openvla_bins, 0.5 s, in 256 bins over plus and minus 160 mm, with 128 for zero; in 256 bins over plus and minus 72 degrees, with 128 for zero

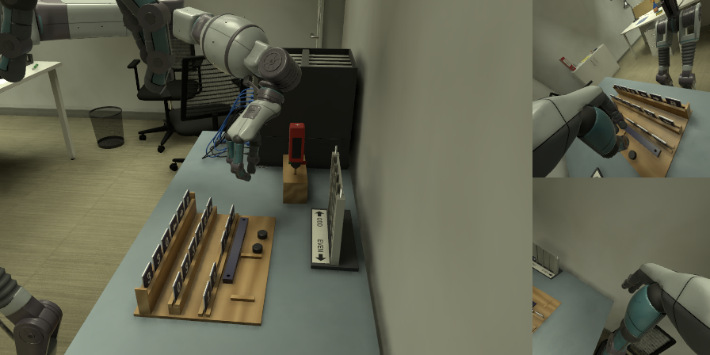R -170 -104 395, 0 88 47, 100 4 -7, 119, tips 21 -14 152, 30 130 154, 6 130 155. L -48 -19 1028, 1 89 45, 58 -37 72, 14, tips 21 -40 153, 29 -75 155, 6 -75 155. Base. Camera 1433, 0 -88 -47

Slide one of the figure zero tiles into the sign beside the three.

128 128 128 128 128 128 255 128 128 128 128 128 128 128 128 128 98 144 129 129 160 145 30 128 128 128 128 128 128 128 128 128 128 128 128
